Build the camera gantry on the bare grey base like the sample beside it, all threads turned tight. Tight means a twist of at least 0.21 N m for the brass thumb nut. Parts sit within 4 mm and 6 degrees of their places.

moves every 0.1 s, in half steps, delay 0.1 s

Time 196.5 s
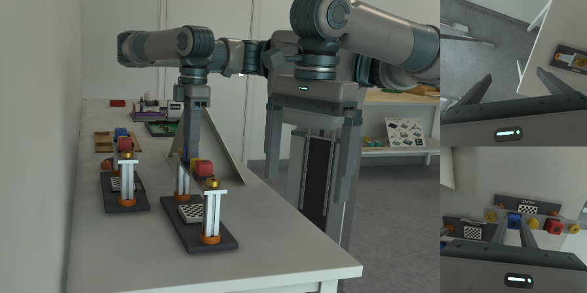C513 R485569505500600500531500405031e439508576 L535555416500600500434500575127e605502463

hold
hold
R499500504500500500515
hold
hold
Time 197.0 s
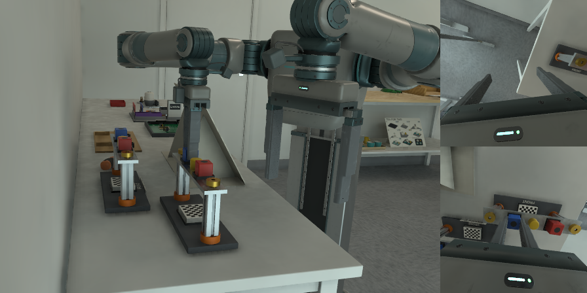C513 R485569505500600500532500405033e439509576 L535555416500600500434500575127e605502463

R502498502
R502494502
R502480502
R502460502
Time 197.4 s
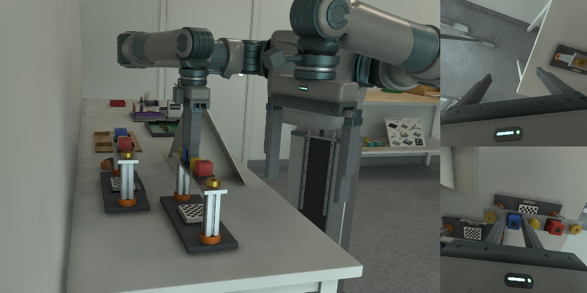C513 R485569505500600500532500405046e438509576 L535555416500600500434500575127e605502463

R507438507
R518420513498500500540
R540412527498500500540e506444499
R562410541500500500540e511444494
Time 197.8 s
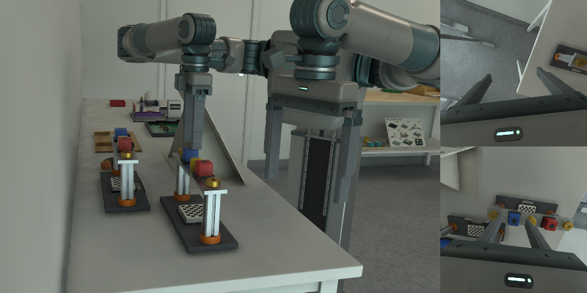C513 R486560506500600500531500405082e439505576 L535555416501600500434500575127e605502463

R582418555500500500540e516446489
R591428560500500500522
R587444560
R578462554
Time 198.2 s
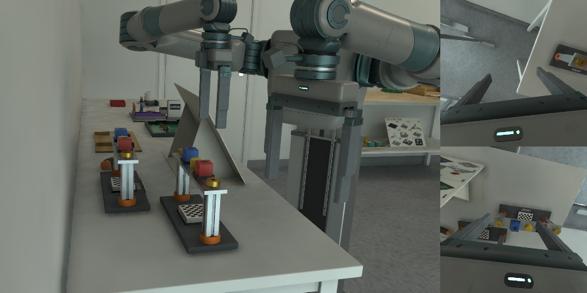C513 R498547513499600499531499405128e441495575 L535555416500600500434500575127e605502463

R558484542
R538502529
R520508516
hold
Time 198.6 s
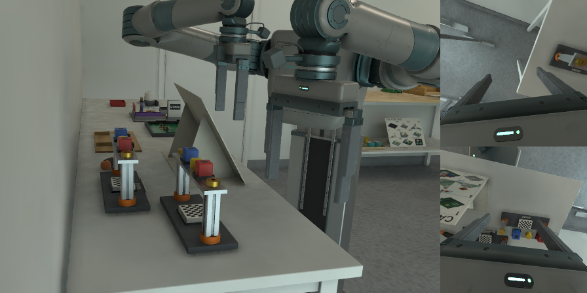C513 R507545519499600499531499405128e443492573 L535555416500600500434500575127e605502463

R503502505500500498500
hold
hold
hold
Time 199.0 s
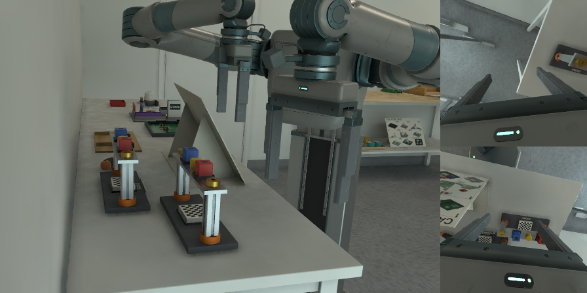C513 R508545520500600499531499405128e443493573 L535555416500600500434500575127e605502463

hold
hold
hold
hold
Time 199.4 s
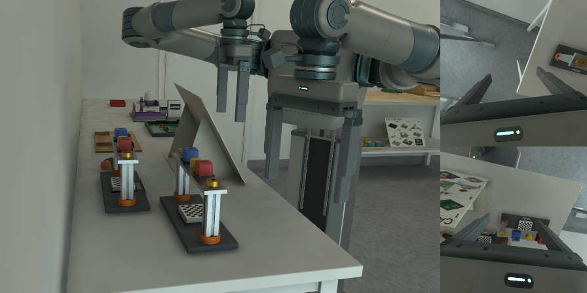C513 R508545520500600499531499405128e443493573 L535555416500600500434500575127e605502463

hold
hold
hold
hold
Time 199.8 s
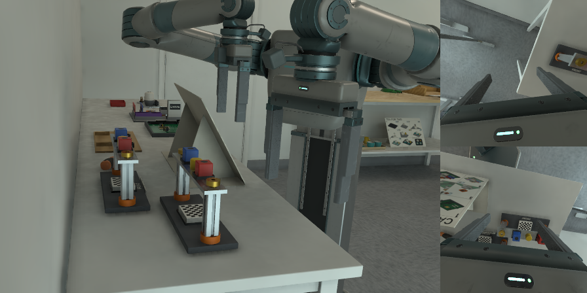C513 R508545520500600499531499405128e443493573 L535555416500600500434500575127e605502463

done
